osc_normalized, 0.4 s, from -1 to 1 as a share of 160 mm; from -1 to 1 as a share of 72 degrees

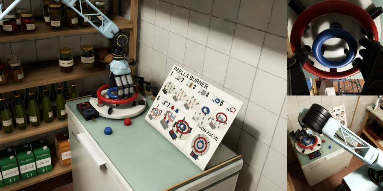R 771 258 949, -1 -2 -100, -1 -100 2, 127, tips 0 -75 178, 30 68 178, 0 75 178, -30 68 179. Base. Camera 119 -906 1623, 51 73 -46, 83 -55 5

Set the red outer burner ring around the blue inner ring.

[0.002, -0.002, 0.000, -0.004, 0.000, 0.000, -0.57, 0.000, 0.093, -0.002, 0.000, -0.143, 0.014, 0.000, -0.094, 0.010, 0.000, -0.132, 0.013, 0.000, 0.000, 0.000]
